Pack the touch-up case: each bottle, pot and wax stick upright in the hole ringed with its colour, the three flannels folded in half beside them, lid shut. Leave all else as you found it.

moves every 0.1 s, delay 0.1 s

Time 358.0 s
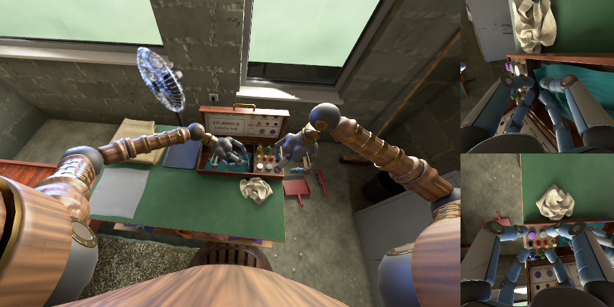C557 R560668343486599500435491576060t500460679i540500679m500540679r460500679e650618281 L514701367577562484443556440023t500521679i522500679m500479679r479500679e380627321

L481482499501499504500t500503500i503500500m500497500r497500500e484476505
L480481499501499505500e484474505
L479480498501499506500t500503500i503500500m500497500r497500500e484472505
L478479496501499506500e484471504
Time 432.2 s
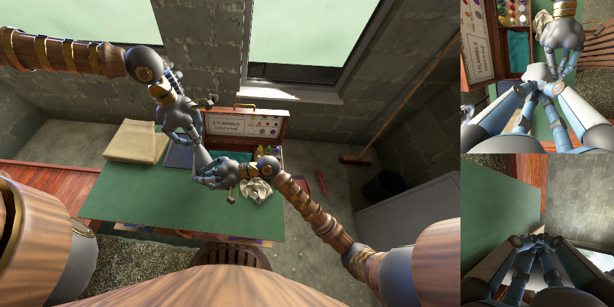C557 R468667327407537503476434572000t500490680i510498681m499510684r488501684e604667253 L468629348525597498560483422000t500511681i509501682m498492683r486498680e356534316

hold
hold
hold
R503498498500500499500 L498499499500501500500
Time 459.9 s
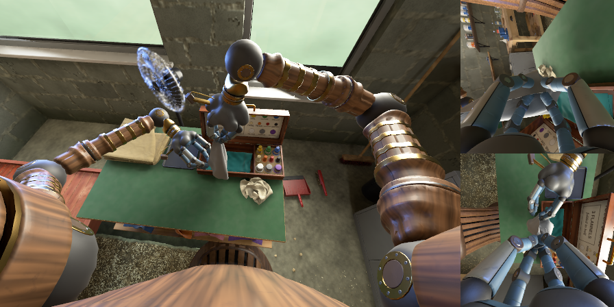C557 R490624346476597502574517565000t500492680i510500681m500512684r490502683e605591340 L474673347571544445432563462028t500524678i523500678m500476678r476500678e361621305

hold
L500500499
hold
hold
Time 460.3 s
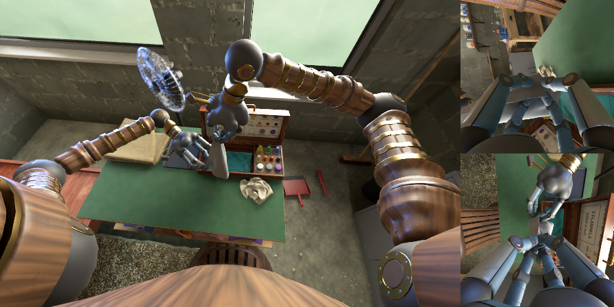C557 R490624346476597502574517565000t500492680i510500681m500512684r490502683e605591340 L475674346572544446432563462029t500525678i524500678m500476679r475500679e361621305

hold
hold
hold
L501500499
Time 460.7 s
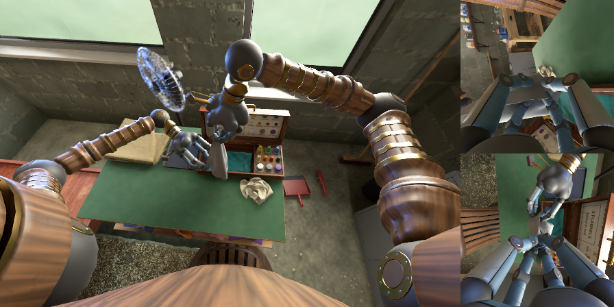C557 R490624346476597502574517565000t500492680i510500681m500512684r490502683e605591340 L475674346572544446432563462029t500525678i524500678m500476679r475500679e361621305

hold
hold
hold
hold
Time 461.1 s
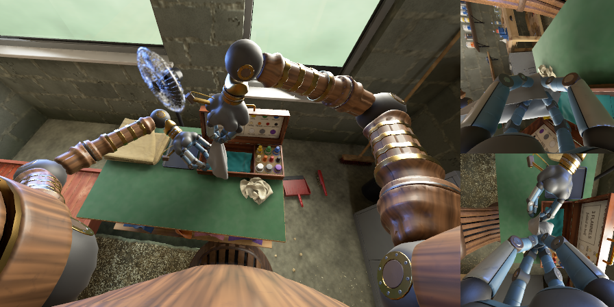C557 R490624346476597502574517565000t500492680i510500681m500512684r490502683e605591340 L475674346572544446432563462029t500525678i524500678m500476679r475500679e361621305

hold
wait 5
Lt500497501i497500501m500503501r504500500
Lt500496501i496500501m500504501r505500500
Lt500495500i495500500m500505500r505500500
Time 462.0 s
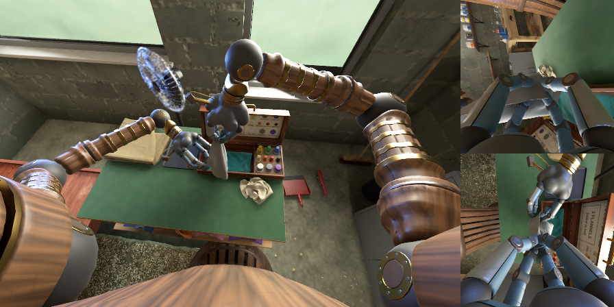C557 R490624346476597502574517565000t500492680i510500681m500512684r490502683e605591340 L475674346572544446432563462029t500524679i524500679m500476679r475500679e361621305

Lt500494500i494500500m500507500r506500500
Lt500494500i494500500m500506500r506500500
Lt500495500i494500500m500506500r506500500
Lt500494499i494500499m500507499r506500499
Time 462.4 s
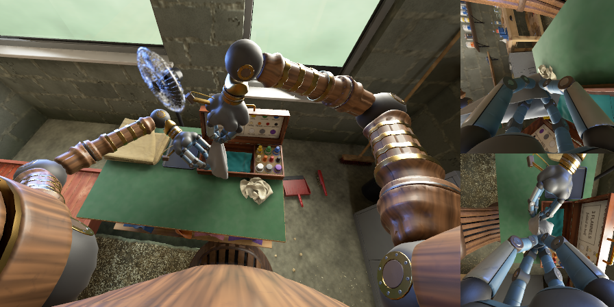C557 R490624346476597502574517565000t500492680i510500681m500512684r490502683e605591340 L475674346572544446432563462015t500517679i518500679m500482680r482500679e361621305

Lt500494499i494500499m500507499r506500499
Lt500495500i494500500m500507500r506500500
Lt500494499i494499499m500507499r506501499
Lt500493499i493499499m500509501r508501499
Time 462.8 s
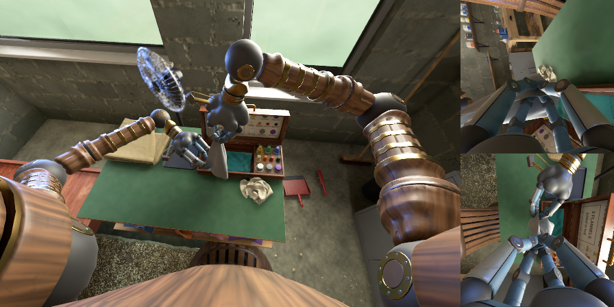C557 R490624346476597502574517565000t500492680i510500681m500512684r490502683e605591340 L475674346572544446432563462006t500513680i513501680m500487680r486499680e361621305

Lt500492498i490499500m501510499r504501498
Lt500491498m501505496
Lt500493497i488499496m501511495r510502496
Lt500485491i476499485m501528486r525502487
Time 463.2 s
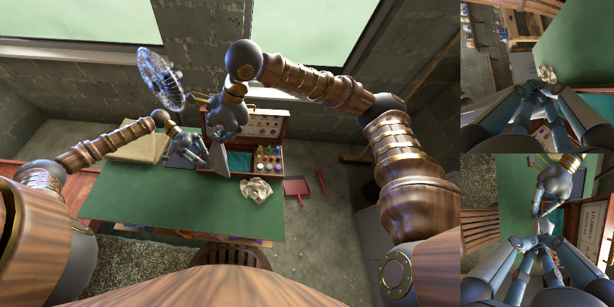C557 R490624346476597502574517565000t500492680i510500681m500512684r490502683e605591340 L475674346572544446432563462002t500510681i512501684m499488685r486498682e361621305

Lt500476484i462499474m501542475r538503476
Lt500471480i455499467m501548468r543502469
Lm501546468
hold
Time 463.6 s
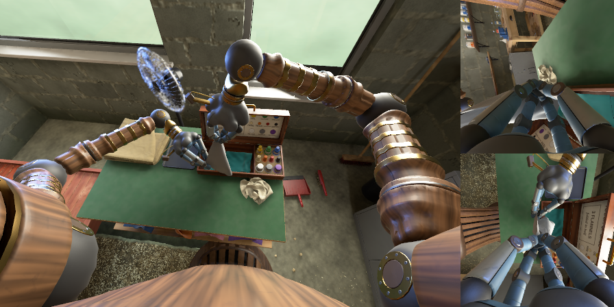C557 R490624346476597502574517565000t500492680i510500681m500512684r490502683e605591340 L475674346572544446432563462000t500510681i511503684m499492683r489500682e361621305

hold
hold
hold
R502499499 L499498499501499501500r541500469
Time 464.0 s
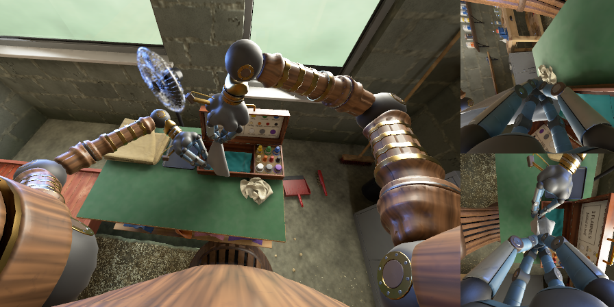C557 R490624346476597502574517565000t500492680i510500681m500512684r490502683e605591340 L475674346571544446432563462000t500510681i511503684m499492683r489500682e361621305

R503498499e504497499 L498496499501499502500
R504498499e504495499 L498495499501499503500
R505498499500501500500e505499498 L499494499501498503500
R506498499 L498493499501498503500
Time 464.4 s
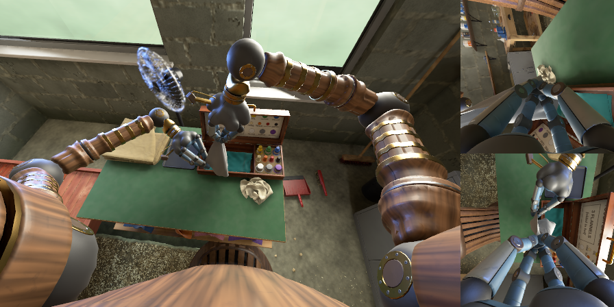C557 R492624346476597502574517565000t500492680i510500681m500512684r490502683e606590340 L474673347571546447431562462000t500511681i511503684m499492682r489500682e360619305

R507497499499501500500 L497492499502498504500
R507497499499502500500 L497491500502497504500
R507497499 L497491500502497505500
R508498499500501499500 L496490500502497505500
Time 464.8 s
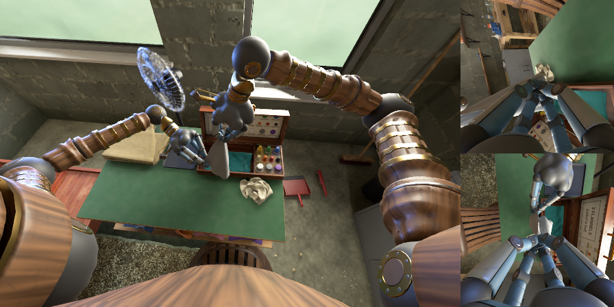C557 R494623346476597502575518564000t500492680i510500681m500512684r490502683e608591338 L473670347570552451429559460000t500511681i511504684m499493682r489500682e357615304

R509498500500502499500 L496489500502496505500
R509498500500502500500 L496488500502496506500
R509498500500502500500 L497487500502497506500e492480504
R509499500499502500500 L497488501503496506500e493479504
